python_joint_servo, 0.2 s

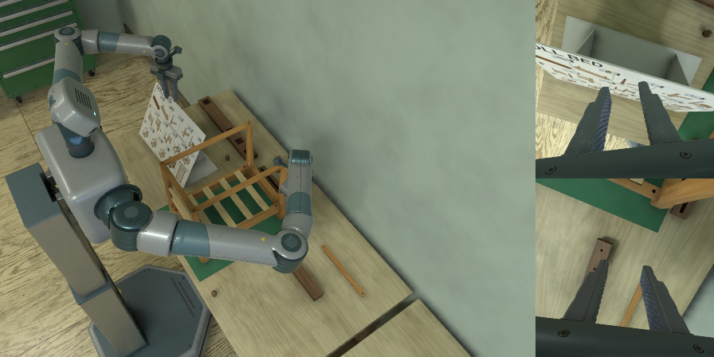R joints 77 42 -83 95 -99 89 -50, 632 -248 1047, -1 1 -100, 97 23 -1, 42. L joints 80 76 -86 111 -94 85 -116, 501 478 1081, 0 0 -100, 48 -88 0, 36. Torso joints 875. Base. Camera 13 -954 2448, 35 49 -80, 83 -56 2
right.servo_j([1.342, 0.733, -1.446, 1.666, -1.725, 1.552, -0.880])
right.gripper.move(0.042)
left.servo_j([1.404, 1.324, -1.505, 1.943, -1.643, 1.491, -2.018])
left.gripper.move(0.036)
torso.move(0.875)
base.move(0.000, 0.000, 0.000)

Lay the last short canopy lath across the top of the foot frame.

right.servo_j([1.276, 0.712, -1.487, 1.500, -1.775, 1.439, -1.029])
